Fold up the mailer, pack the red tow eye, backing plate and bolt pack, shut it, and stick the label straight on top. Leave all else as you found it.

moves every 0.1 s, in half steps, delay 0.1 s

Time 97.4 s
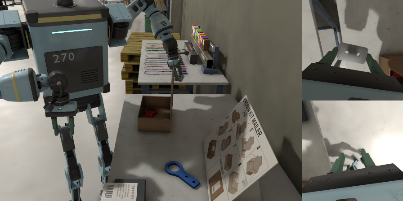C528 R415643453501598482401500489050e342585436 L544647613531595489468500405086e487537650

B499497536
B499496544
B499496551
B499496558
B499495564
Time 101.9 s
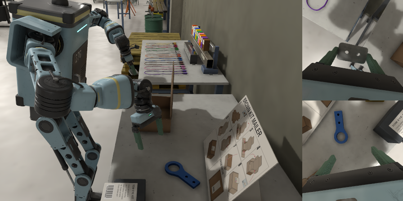C528 R502645443520597483435500424110e433576405 L472646632531595510531500405086e410567687

R524502417498510497500 L550498392502514499500e631518450
R523504416498510497500 L546498390500514500500e624516441
R524502417498512497500 L546496390500514500500e612516432
R524500420498512497500 L548494389499514498500e602514423
R524504420496510498500 L546496390499514498500e593514417
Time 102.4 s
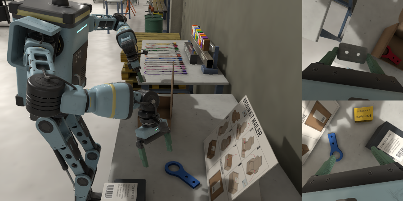C528 R509646418520596478427500432110e429573403 L487646599532594506517500401086e450573667

R523504419496510498500 L546496390500514500500e583512412
R523502419498510497500 L546496390500514500500e575510408
R523502419498512497500 L546496390499514498500e564508407
R521508420498512497500 L545498391499514498500e556508406
R522514422498510497500 L546494390499514498500e548504402
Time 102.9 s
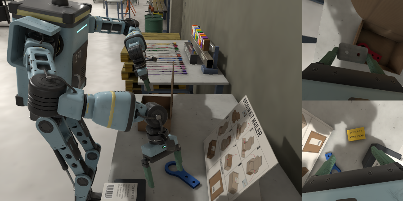C528 R514647398519595474421499439110e430574403 L498646571533595502505500400086e466576647

R520530428498508497500 L547498392500514500500e541506400
R516552452499506498500 L551510397500514500500e532510401
R507568477499504498500 L552522408499512498500e521516407
R503560490 L542532444e509520437
R500542497 L531534481499502498500e499520470
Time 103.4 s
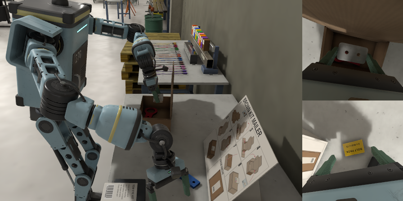C528 R518660384519594472417500444110e436579407 L512649543532595498494500400086e476579619

R500522503 L514524502e498514491
Le500504500
R498500501 L500500503
hold
hold
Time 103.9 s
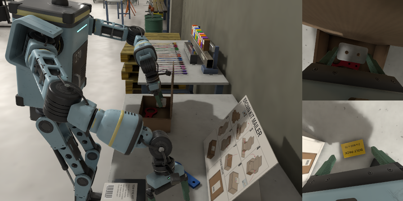C528 R518664384519594472417500444110e437581409 L515654543533594498493500400086e476582616

hold
R500504500 L503508500500500500505
R502510499 L507522499
R503518498498498501500 L510536500
R502524499 L512546499500498500500
R499526498 L509550498
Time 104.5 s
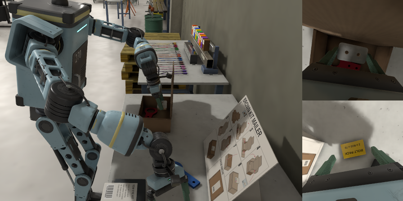C528 R519666384519594471417500444110e438583410 L516659543533595498493500400086e475585614

R499524498 L504550499e495524484
R500524500 L504550499e493522485
R499524498 L503548500e492524486
R500522500 L500536500e494520489
R500518500 L499520498e497512492
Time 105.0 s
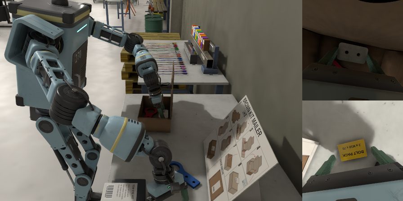C528 R519673383519594471418500443110e441587413 L518675542532595498494500400086e473593609

R500514500 L498512501e496506495
R500510500 L500506500e498504497
L500502500e500502500
Le501500502
R500498500500500500495 L500498500500500500512
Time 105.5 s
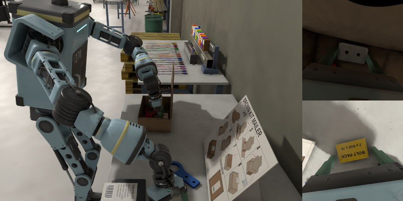C528 R519677383519594471418499443110e442589414 L518678542532595498494500400086e472594608

hold
R500500500500500500495
R500500500500500500495
R500500500500500500495
R500500500500500500495
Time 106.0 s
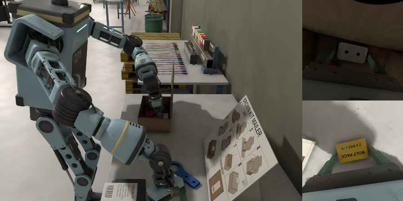C528 R519676383519594471418500443100e442588414 L518677542532595498494500400098e472594608

R500500500500500500495
R500500500500500500495
R502498499500500500495
R502498499500500500495
R500500500502500499495
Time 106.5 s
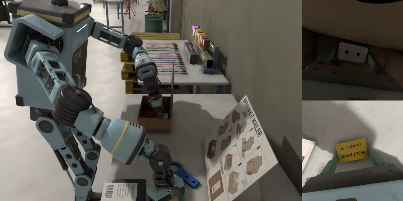C528 R519676383519594471418499443085e442588414 L518678542532595498494500400098e472594608

R500500500500500500495
hold
R500500500500500500495
R500500500
hold
L500500500
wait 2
R500474500 L497486500
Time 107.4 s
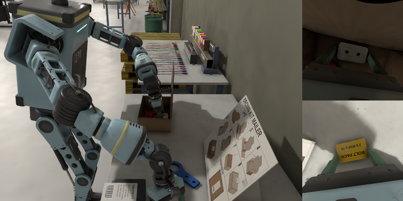C528 R519676383519594471418499443085e442589414 L518678542532595498494500400098e472594608

R500444500 L496468501
R500412500502498499500 L496448501
R498394507 L491438502
R494394528500496500500e467446467 L493430501e512460519
R489410557500490500500 L491432502500502500500e511458517
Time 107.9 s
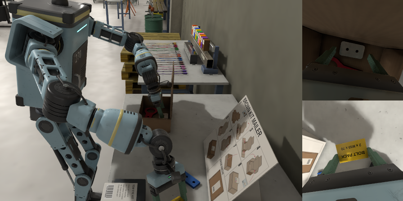C528 R519659384520594472418500443085e436580408 L516667542533595498494500400098e474589612

R482446588501486502500 L492432503500504500500e509460521
R478478608501482502500 L495434509500508500500e505462526
R478496618500480500500 L496438521499518498500e502462542
R478496618500482500500 L499442531500528497500
R477498620501482502500 L498454537500534497500
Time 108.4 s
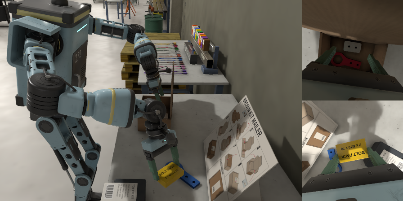C528 R514646408524594475427500432085e429573403 L515649545533594495486500401098e476578620

R478498618500480500500 L502464539498536497500
R477500617500480500500 L504474540498536497500
R478498618501482502500e532506518 L501478540498536497500
R478498618501482502500e538506523 L502480539498536497500
R481498619500480500500e543512530 L504480540499536498500
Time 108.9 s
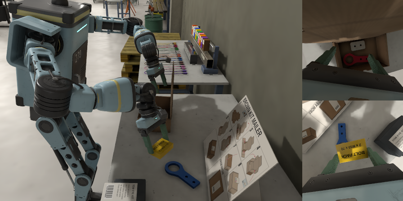C528 R508645441527594480440500420085e434575406 L515639555532593482454499411098e472572636

R484500619500480500500e551518536 L502482542499536498500
R491498619500480500500e559520546 L502480542498538497500
R498498621500480500500e563520555 L501480540498538497500
R505494620500480500500e566516565 L501478540498536497500
R510496619500480500500e564516572 L501482540498536497500
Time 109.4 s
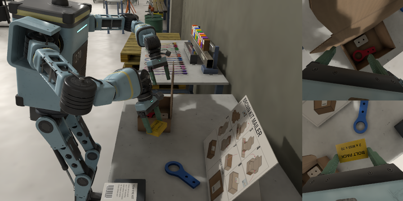C528 R505645474531594485456500410085e449580417 L516633567526592470426499433098e466568650

R510498619501480502500e562516579 L502482542498538497500
R510498619502480499500e555512584 L502478542496538498500
R510498619502480499500e552510589 L499480541497538500500
R511496621500480500500e547508593 L499480541497538500500
R508500621500480500500e541510598 L499482541497536500500
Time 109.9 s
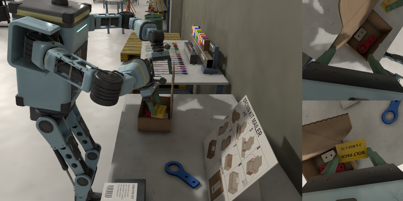C528 R508644507533594491474500403085e466583439 L516628578516590460407499462098e459566659

R510498619502480499500e534506598 L500480543496536498500
R512504615502482499500e525506597 L499480541496538498500
R522532592500486500500e514516586 L498482542496538498500
R528560565500488500500e502528567 L500482538498534497495
R519572531e494534538 L499490524499522498500
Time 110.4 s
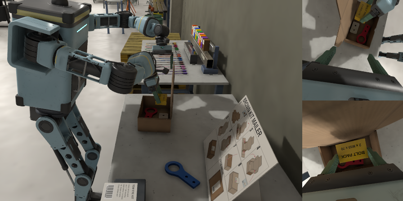C528 R512647538534594497491500400085e474586465 L516622590501588453400500497098e455566663

R508570507e490534516 L501494507500508500495
R502568496e488534507 L500500500500500500495
R499566496e488530507 L499500498500500500495
R499552498 L500502500500500500495
R500536500 L500500500500500500495
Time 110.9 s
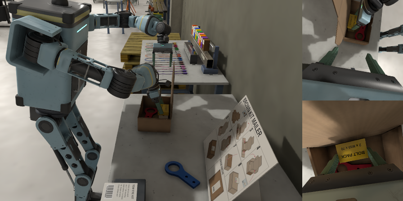C528 R515666542534594498494500400085e472595472 L516621593497588453400500507085e455567663

R500526500 L500500500500500500495
R499520498500500500512 L500500500500500500495
R500510500 L500500500500500500495
L500500500500500500495
R500500500 L500500500500500500495
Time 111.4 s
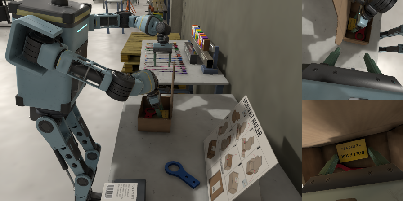C528 R515673542534594498494500400097e470599474 L516621593497588453400500507073e455567663

L500502500500500500495
L500500500500500500495
L500500500500500500495
L500500500500500500495
L500500500500500500495
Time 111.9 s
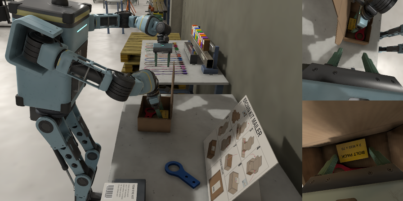C528 R515673542534594498494500400097e470599474 L516621593497588453400500507060e455567663

L500500500500500500495
L500500500500500500495
L500500500500500500495
L500500500500500500495
R500496500
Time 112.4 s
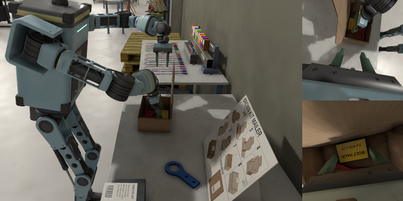C528 R515673542534594498494500400097e470599474 L516621593497588453400500507045e455567663

R497476500 L503500498
R496450498 L506500495
R493418498e515460480 L512500496
R491398495500498500500e519448475 L516500498
R492394481502484499500e515444455 L519500498
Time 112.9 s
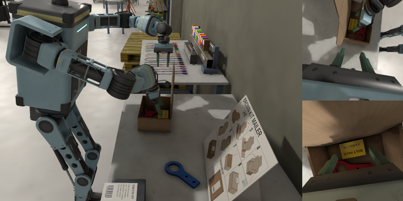C528 R514659541535594498494500400097e473590469 L518621592497588453400500507045e456567662

R493408462500466497497e506446429 L520502497
R498430443500448497500 L522500498
R500450429501436494497 L522500498
R499462424502430493500 L520502497
R499462424503430495497 L520500497
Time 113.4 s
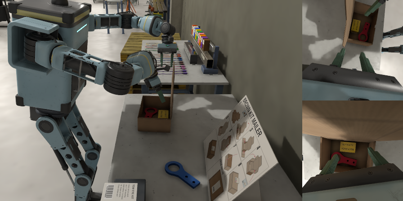C528 R512639527535592515537501407090e469579443 L523622592497588453400500507045e460567657

R498462423503430495500 L520500500
R496462424503428495497e451456414 L520502500
R496466430502432496500e454458432 L518504496
R497466431505436496497e457474445 L516504495
R498470433504438499500 L513508495
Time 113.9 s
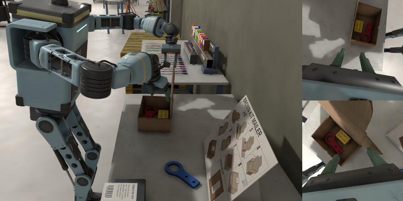C528 R511629509524590536583500444085e458570424 L528622591497588453400500507045e462568654

R501468430503438498497 L511512494
R523472442505446496500 L508512494502498499500
R563486461503464498497 L504516492
R577506485500480500500 L501518492
R553524506500492500497 L502514496
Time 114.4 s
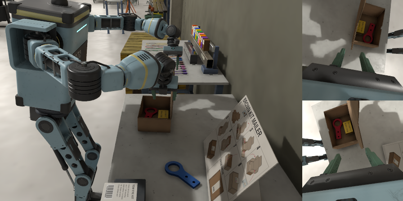C528 R517622492505588547599500490076e454569420 L530625589498588453400500506045e464569651

R525538519 L499518493
R507542522499500498497 L498532481e507508487
R501544524 L497546474
R501546524499500498497 L499552473
R502544522 L499548476
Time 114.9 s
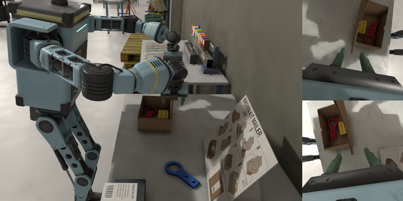C528 R525632497503588547600500494066e461576428 L530634584498588453400500506045e466574647

R501530514500502500497 L501534482
R500516510 L499520488500500500497
R498508504500500500497
L499502498500500500497
R500500500500500500497
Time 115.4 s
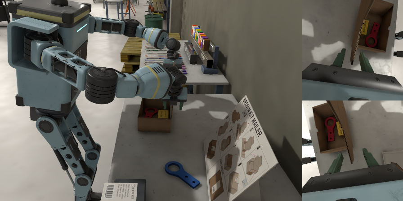C528 R525638500503588547600500493061e461578430 L530641581497588453400500506042e467577645

L500500500500500500497
R500500500500500500497
L500500500500500500497
R500500500500500500497
L500500500500500500497
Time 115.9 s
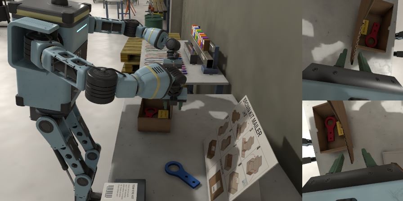C528 R525639500503588547600500493055e461578430 L530641581497588453400500506033e467577645

R500500500500500500497
L500500500500500500497
R500500500500500500497
L500500500500500500497
R500500500500500500497
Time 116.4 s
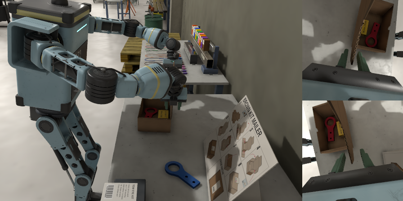C528 R525639500503588547600500493046e461578430 L530641581497588453400500506027e467577645

L500500500500500500497
R500500500500500500497
L500500500500500500497
R500500500500500500497
L500500500500500500497
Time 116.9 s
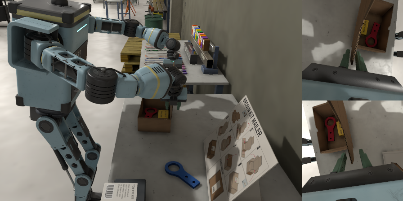C528 R525639500503588547600500493036e461578430 L530641581497588453400500506018e467577645

R500500500500500500497
L500500500500500500497
R500500500500500500497
L500500500500500500497
R500500500500500500497
